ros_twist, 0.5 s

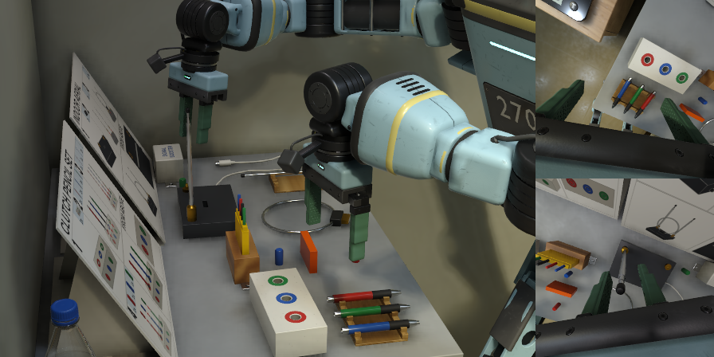R 512 -442 205, 13 3 -99, 30 -95 1, 38. L 486 20 210, 0 0 -100, 0 -100 0, 110. Base. Camera 1068 978 795, -41 -82 -41, -90 45 0

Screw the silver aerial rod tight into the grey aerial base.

right_twist: {linear: {x: -0.001, y: 0.002, z: -0.157}, angular: {x: 0.22, y: -0.75, z: -0.06}}
right_gripper: {position: 0.038}
left_twist: {linear: {x: 0.000, y: 0.000, z: 0.000}, angular: {x: 0.00, y: 0.00, z: 0.00}}
left_gripper: {position: 0.110}
cmd_vel: {linear: {x: 0.000, y: 0.000}, angular: {z: 0.000}}
